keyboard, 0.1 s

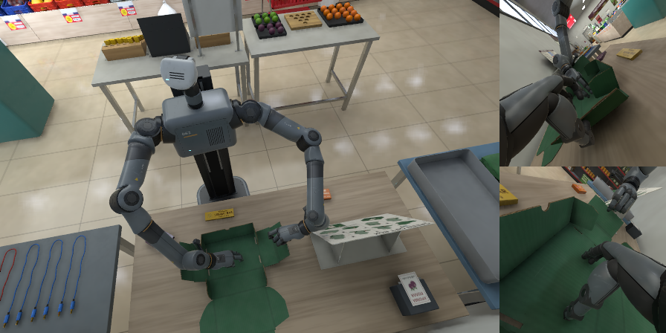R -147 1179 254, 4 100 -1, 97 -3 23, 96, tips 17 -14 121, 29 107 123, 6 107 124, -13 40 67. L 88 1112 327, -36 91 -20, 90 39 16, 27, tips 17 -16 108, 27 -76 109, 6 -44 75, -13 -41 66. Base. Camera 1975, -3 83 55, 100 4 0

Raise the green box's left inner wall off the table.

R> x7 middle 0 1 1 L> a12 r11 s3 x1
